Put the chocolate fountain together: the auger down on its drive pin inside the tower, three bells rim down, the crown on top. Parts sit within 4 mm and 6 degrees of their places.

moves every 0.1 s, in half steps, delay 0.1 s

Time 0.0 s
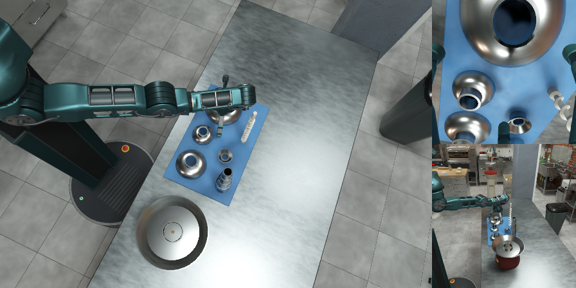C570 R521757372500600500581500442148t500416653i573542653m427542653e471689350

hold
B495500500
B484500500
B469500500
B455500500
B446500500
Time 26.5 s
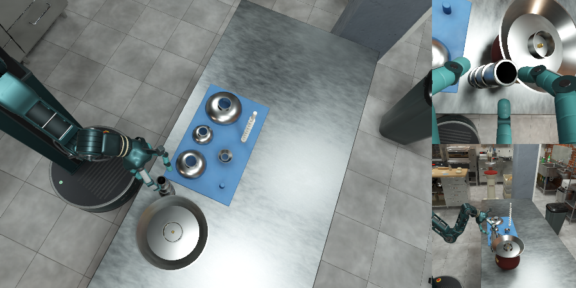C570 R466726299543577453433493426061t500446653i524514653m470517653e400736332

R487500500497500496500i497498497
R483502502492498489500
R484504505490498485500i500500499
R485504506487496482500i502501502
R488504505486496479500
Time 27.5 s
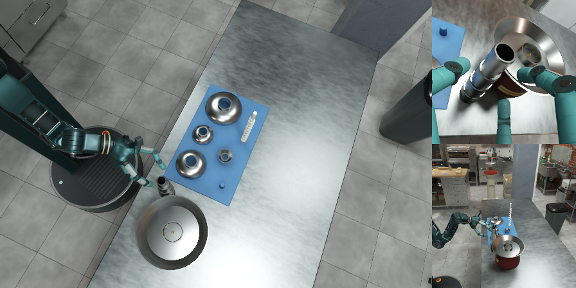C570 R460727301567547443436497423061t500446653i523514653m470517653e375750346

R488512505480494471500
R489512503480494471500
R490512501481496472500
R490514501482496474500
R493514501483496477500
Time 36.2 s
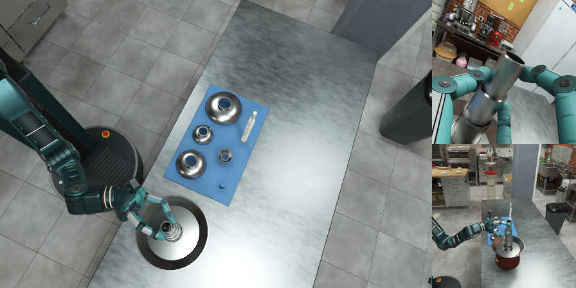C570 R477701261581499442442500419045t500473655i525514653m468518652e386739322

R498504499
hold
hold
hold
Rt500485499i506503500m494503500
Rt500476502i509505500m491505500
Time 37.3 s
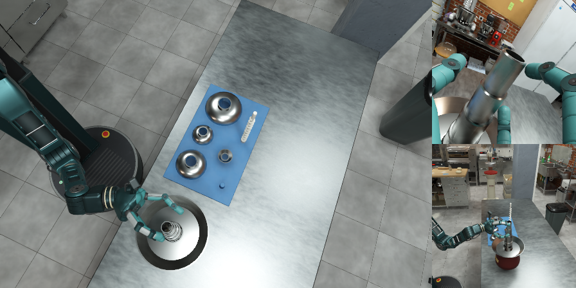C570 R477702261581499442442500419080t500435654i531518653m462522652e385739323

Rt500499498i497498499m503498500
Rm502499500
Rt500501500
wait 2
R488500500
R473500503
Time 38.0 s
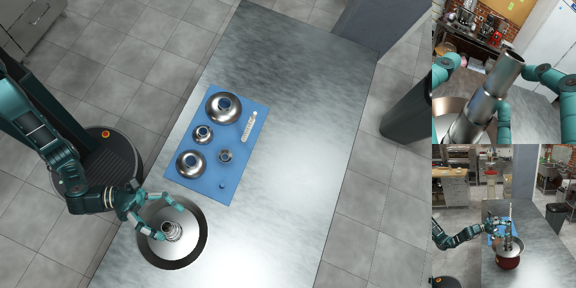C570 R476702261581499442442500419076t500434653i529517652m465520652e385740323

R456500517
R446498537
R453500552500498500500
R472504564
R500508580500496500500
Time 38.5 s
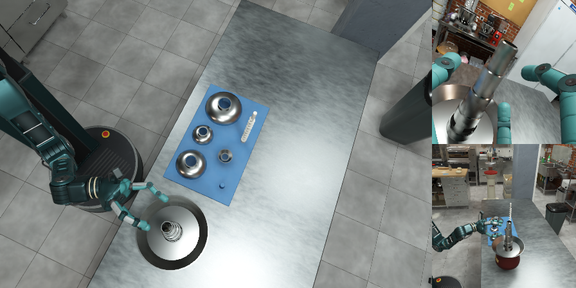C570 R465702272582499443443500418076t500434653i529517652m465520652e378745330

R523512592499494502500
R540514597499494502500
R550514596500492500500
R557514592500492500500
R560514590500492500500
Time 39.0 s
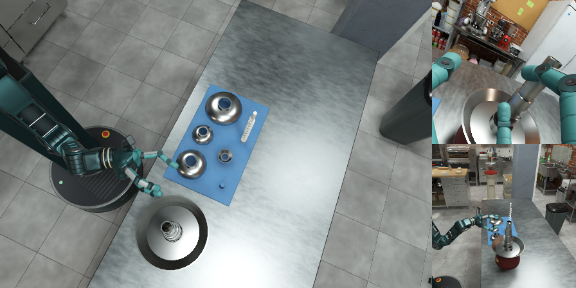C570 R476705297585500447447500415076t500434653i529517652m465520652e378749342

R563514589502490501500
R565514586502490501500
R568514585500490500500
R569514583500490500500
R570514581500490500500
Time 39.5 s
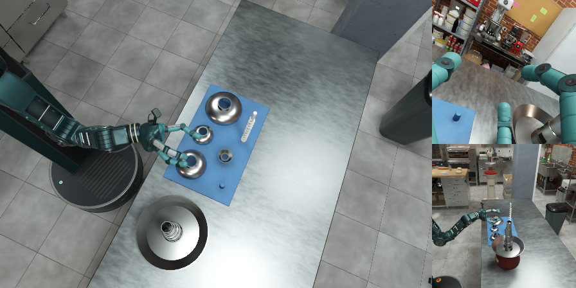C570 R494709320589500454454500411076t500434653i529517652m465520652e384748349

R571514582500490500500
R574514581500492500500
R574514577500492500500
R577514576500492500500
R577514572500492500500
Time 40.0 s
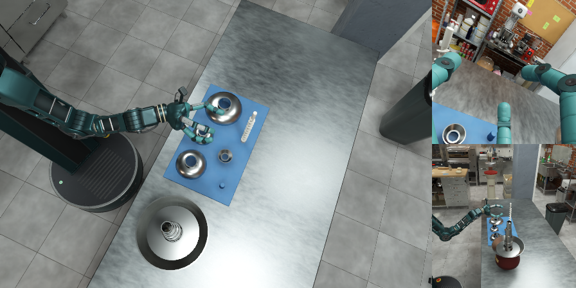C570 R514713342592500461461500408076t500434653i529517652m465520652e395744355

R575512564500494500500
R566508550499494502500
R553506529
R535504510
R517502502
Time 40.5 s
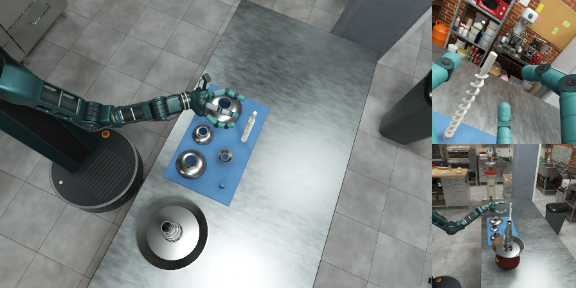C570 R530715353593500464464499407076t500434653i529517652m465520652e407736358

hold
hold
hold
R509498496
R520496493503498499500
R532496488
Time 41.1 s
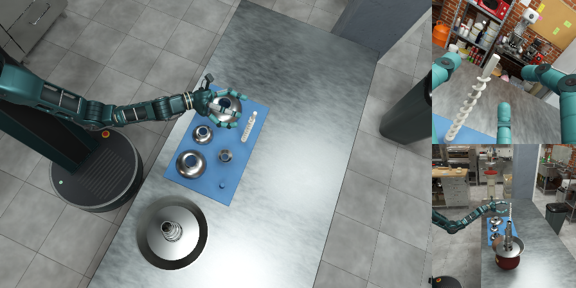C570 R532715353594500465465500406076t500434653i529517652m465520652e409735358

R537500486
R535500490
R529500493
R521500500
R515498506
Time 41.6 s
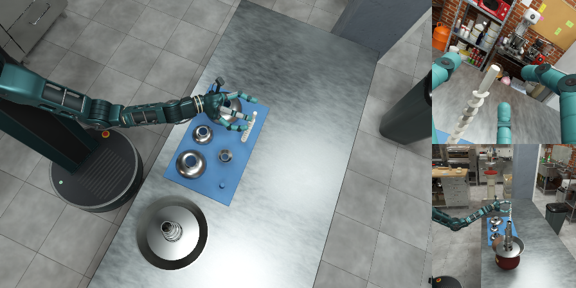C570 R540715350594500465465501406076t500434653i529517652m465520652e416729357

hold
hold
R500502500
hold
Rt500515500i491495500m508495500
Rt500525501i493496502m507496503
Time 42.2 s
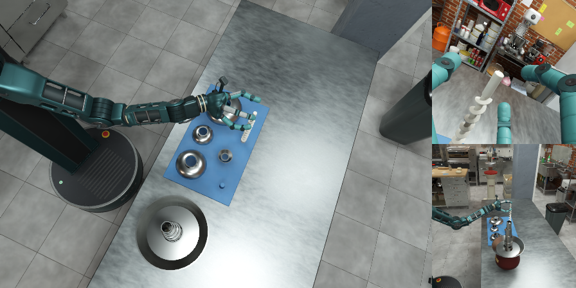C570 R542715351594501465465501406076t500435653i528516652m465520652e417728357

Rt500514504i493496502m507496502
Rt500510504i493496501m507496502
Rt500511503i493496501m507496502
Rt500516501i491495500m508496501
Rt500518500i490495499m509495500
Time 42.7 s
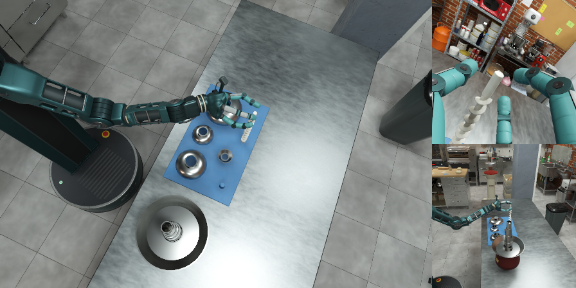C570 R542715351594501465465501406042t500460657i518510655m475514656e417728357

Rt500519498i491495498m511493498
Rt500519497m512493497
Rt500518496m511494497
Rt500520494i497498499
Rt500522491i494497497m506497498
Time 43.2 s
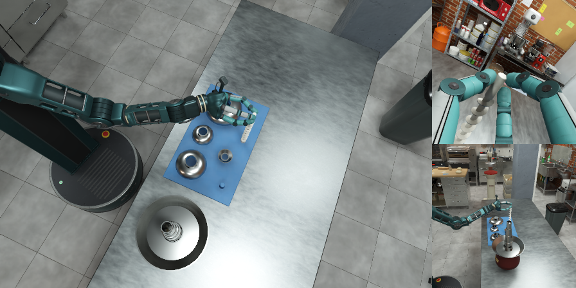C570 R542715351594501465465501406012t500481656i510506654m489506654e417728357

Rt500525488i492495495m508495496
R498498499t500527485i489494493m511493494
R498486499i487493492m514492492
R498468499t500528485i485491491m515491492
R497446494
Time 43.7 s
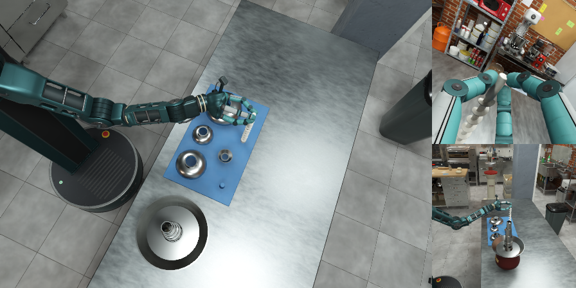C570 R542713351594501465465501406010t500483656i510506653m490506654e417727357

R491430488
R480416473
R470410459
R463412450
R460414444
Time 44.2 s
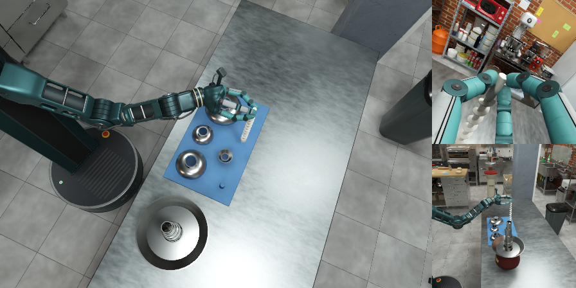C570 R537693344594501465465500406010t500483656i509505653m490506654e419725352

R458418443
R457420440498500499500
R456422439
R454424438
R453426436t500516493i496498499m504497497
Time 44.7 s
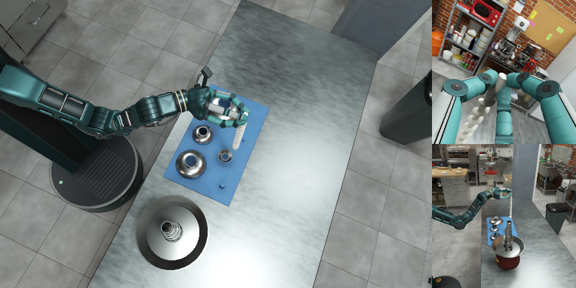C570 R525671328594500465465500406010t500483656i509505653m490506654e422719341

R452428433t500524488i494497498m506496495
R452428433t500527485i492495497m508495494
R451430432i489494495m511494493
R451430432t500528484i487492493m514492492
R449432431i485491491m513492493
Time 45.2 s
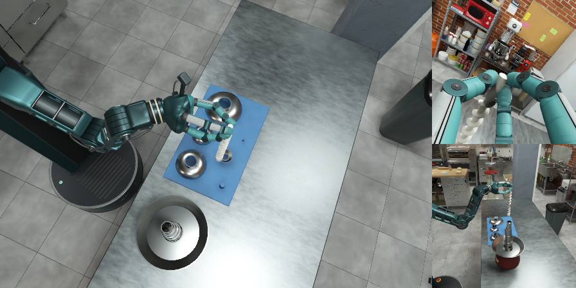C570 R512652310594500465465500406010t500483656i510506654m490506653e423709326

R448434428
R448438428
R446440427
R447442426
R445444425
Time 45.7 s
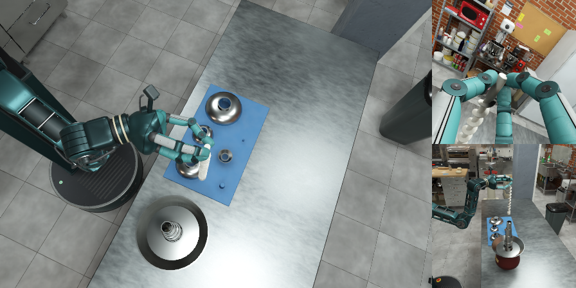C570 R498636291594500465465500406010t500483656i509505654m490506653e418696308

R442448423
R441456420498502499500
R442464418
R445480425
R451494435501500498500
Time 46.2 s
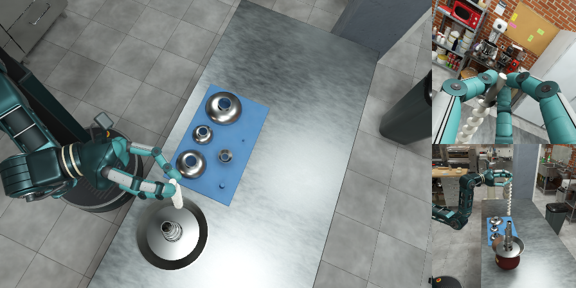C570 R483624270594500465465499406010t500483656i509505654m490506653e406685292

R466506454
R480512471
R493510487
hold
hold
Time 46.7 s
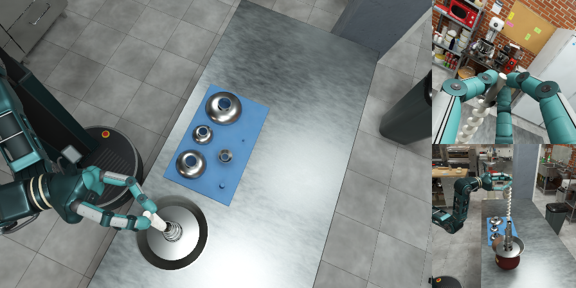C570 R476625261594499465465500406010t500483656i509505654m490506653e401686288

hold
R506504501
R511506501
R511510501
R507512499
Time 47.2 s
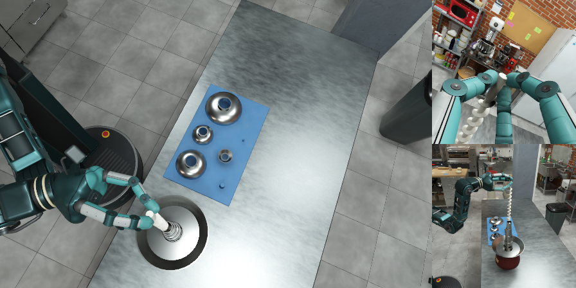C570 R478626261594499465465500406010t500483656i509505654m490506653e402686289

R503508499
hold
hold
hold
R500500500
R500504500
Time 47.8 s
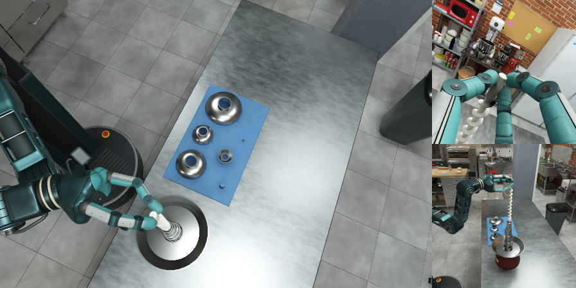C570 R478628261594499465465500406010t500483656i509505654m490506653e402687290

R498508499
R497510501
R498512499
R500512500
R500510500
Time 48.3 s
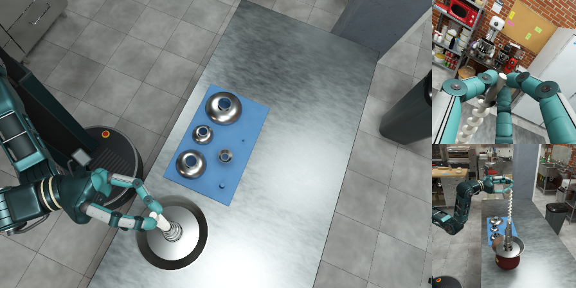C570 R478630261594499465465500406010t500483656i509505654m490506653e401690290

hold
hold
hold
R499514502
R497534501
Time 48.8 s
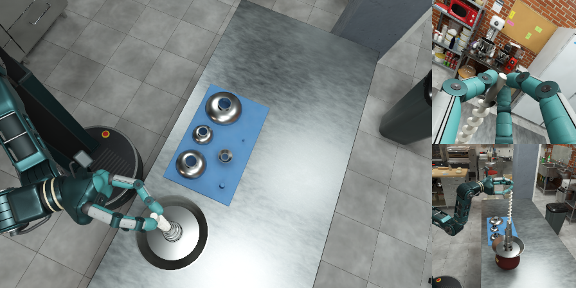C570 R478631261594499465465500406010t500483656i509505654m490506653e401691290

R497558501
R497578501501500498500
R497596501
R498606499
R498610499
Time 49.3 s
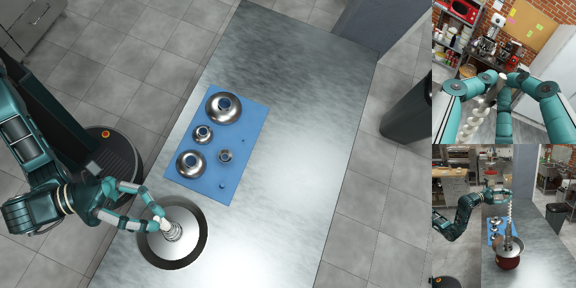C570 R477651261593499465465501407010t500483656i509505654m490506653e397709296

R500610500
R500602500
R499586502
R499564502
R500542500
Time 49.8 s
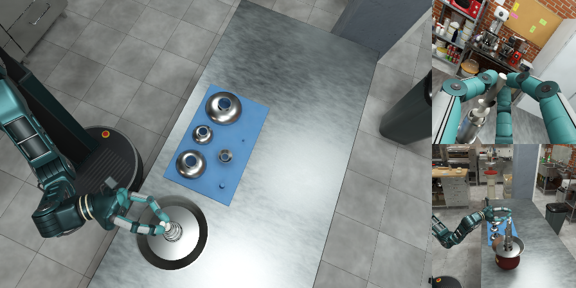C570 R477677261594498465465501406010t500483656i509505654m490506653e391725306

R500520500
R500506500
hold
hold
hold
R500504500
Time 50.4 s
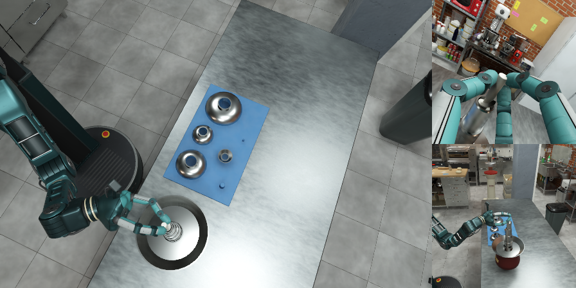C570 R477681261594499465465501406010t500483656i509505654m490506653e390726306

R500508500
R499510502
R499510502
R500510500
R500510500
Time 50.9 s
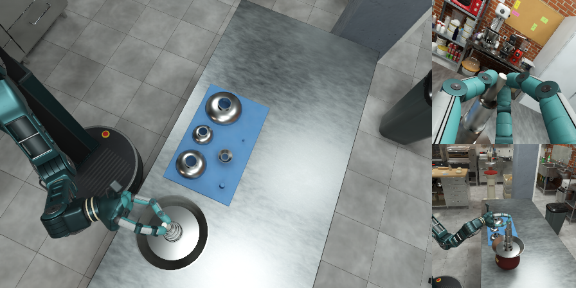C570 R477684261594499465465501406010t500483656i509505654m490506653e389727307

R500508500
R497508501
hold
R500502500
hold
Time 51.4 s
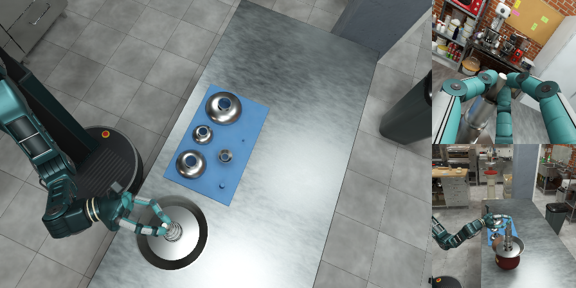C570 R477686261594499465465501406010t500483656i509505654m490506653e389728308

hold
Rt500495499i494496495m507496496
Rt500489499i492495494m510494494
Rt500478503i490494493
Rt500474503i490494493
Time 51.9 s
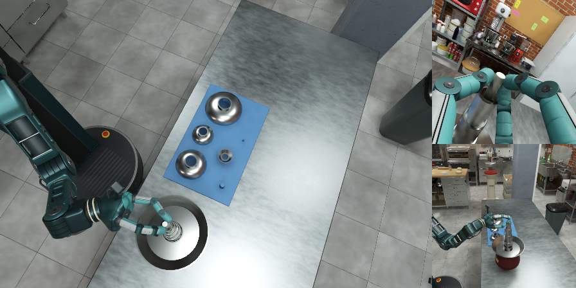C570 R477686261594499465465501406012t500471656i506504651m494504651e389728308

Rt500474502i495497497
Rt500474499i497498499
Rt500474497i498499499
Rt500477496
Rt500483497
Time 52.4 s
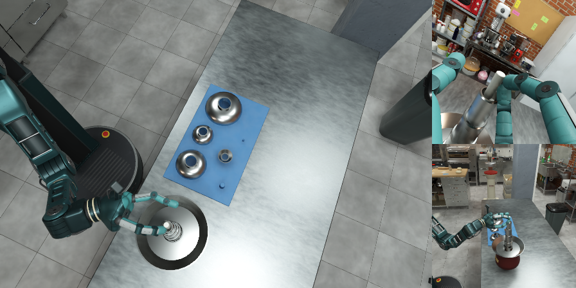C570 R477686261594499465465501406040t500430656i507504651m494504651e389728308

Rt500489498
Rt500492498
Rt500492498
R497498501t500493498
R488496498t500494498
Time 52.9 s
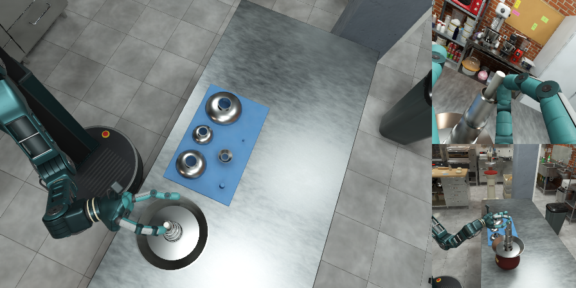C570 R477686261594499465465501406050t500414652i507504651m494503651e389728308

R474492497t500497499
R456490506
R446492516
R457500529
R476510539499500502500
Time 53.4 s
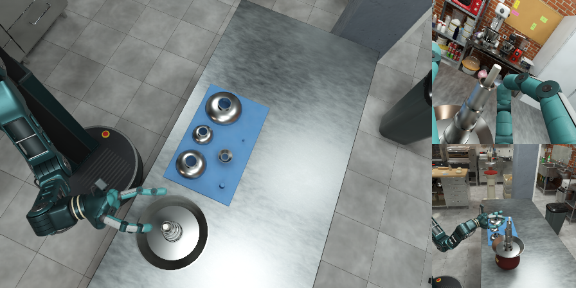C570 R466684264593499465465501407052t500411651i507504651m494503651e384731309

R500524559500500504500
R517536578503502506500
R525542591502502508500
R529544598501502510500
R530548599503502511500
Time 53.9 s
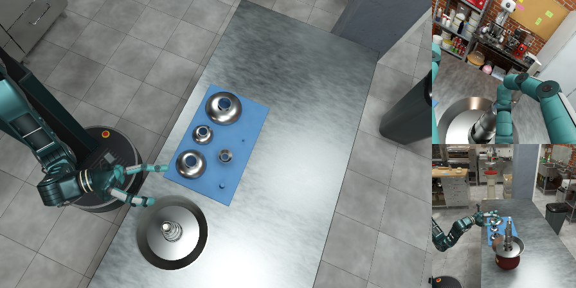C570 R470694285593505463463500407052t500411651i507504651m494503651e384741324

R533548598505502512500
R536550597504504514500
R537548595504504514500
R539548596504502514500
R538550598506502515500
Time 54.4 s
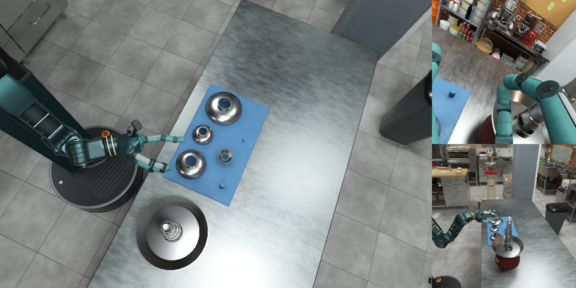C570 R480707311590518460460499408052t500411651i507504651m494503651e384746341

R539552596506504515500
R538550594506504515500
R540550595506502515500
R540550595505502516500
R540550593503502515500
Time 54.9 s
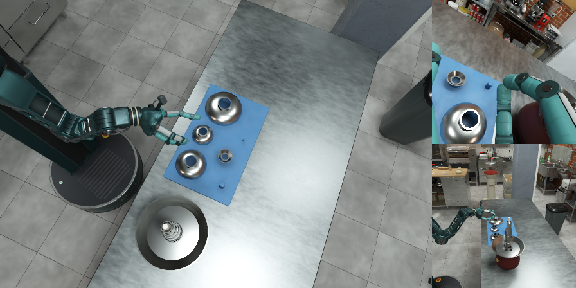C570 R490721336585532458457497410052t500411651i507504651m494503651e386748353

R541550591504504514500
R540554593506504515500
R540554593504502514500
R542554589505502512500
R545556588505502512500
